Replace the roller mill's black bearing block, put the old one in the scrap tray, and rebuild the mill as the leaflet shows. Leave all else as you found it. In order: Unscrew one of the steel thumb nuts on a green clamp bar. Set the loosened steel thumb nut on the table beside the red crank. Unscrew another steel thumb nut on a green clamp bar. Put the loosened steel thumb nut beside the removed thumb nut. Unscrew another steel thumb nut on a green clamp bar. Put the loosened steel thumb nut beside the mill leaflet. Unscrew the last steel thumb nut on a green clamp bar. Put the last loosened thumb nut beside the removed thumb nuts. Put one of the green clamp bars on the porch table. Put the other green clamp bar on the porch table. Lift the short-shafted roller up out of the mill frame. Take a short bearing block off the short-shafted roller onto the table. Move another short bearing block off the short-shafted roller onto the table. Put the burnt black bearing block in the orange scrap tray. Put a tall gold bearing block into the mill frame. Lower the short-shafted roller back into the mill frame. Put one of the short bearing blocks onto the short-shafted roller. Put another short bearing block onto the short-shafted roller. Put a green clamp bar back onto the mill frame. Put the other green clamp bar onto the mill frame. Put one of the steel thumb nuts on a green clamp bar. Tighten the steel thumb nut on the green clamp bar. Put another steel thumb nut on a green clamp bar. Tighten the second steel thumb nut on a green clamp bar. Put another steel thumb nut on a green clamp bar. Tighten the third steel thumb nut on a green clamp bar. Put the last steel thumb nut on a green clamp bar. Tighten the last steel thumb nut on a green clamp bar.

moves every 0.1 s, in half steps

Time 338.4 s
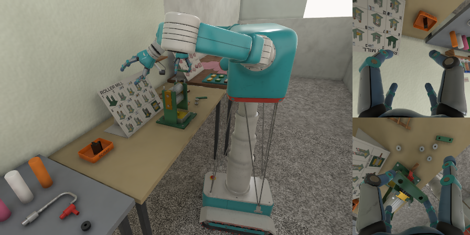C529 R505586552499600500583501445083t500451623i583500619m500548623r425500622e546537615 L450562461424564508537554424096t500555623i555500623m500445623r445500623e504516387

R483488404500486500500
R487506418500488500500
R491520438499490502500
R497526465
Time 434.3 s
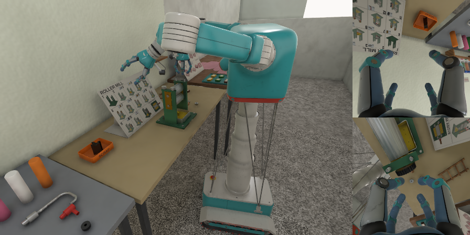C529 R508589550499600500510500599041t500472623i527500623m500527623r473500623e542529611 L450562461424564508537554424096t500555623i555500623m500445623r445500623e504516387

R525516571503464499500
R523526564503464499500
R519536559500464500500
R516550549500464500500e535516528
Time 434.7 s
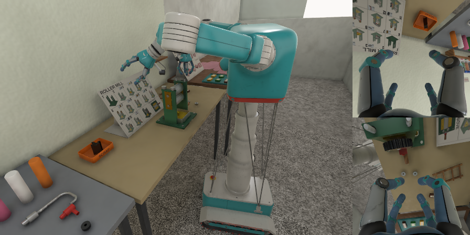C529 R512596564500600500484500599041t500472623i527500623m500527623r473500623e553531621 L450562461424564508537554424096t500555623i555500623m500445623r445500623e504516387

R514560540500464500500
R511570531500464500500
R508578526500464500500
R507582523500464500500
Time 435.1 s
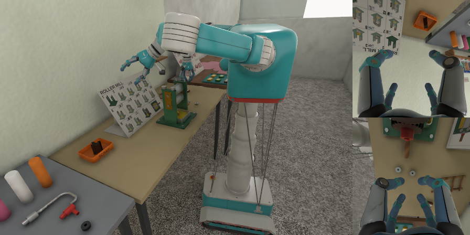C529 R515612571500600500458500591041t500472623i527500623m500527623r473500623e558538625 L450562461424564508537554424096t500555623i555500623m500445623r445500623e504516387

R507582523500464500500
R508582521500464500500
R508582521500464500500
R507578519499464502500
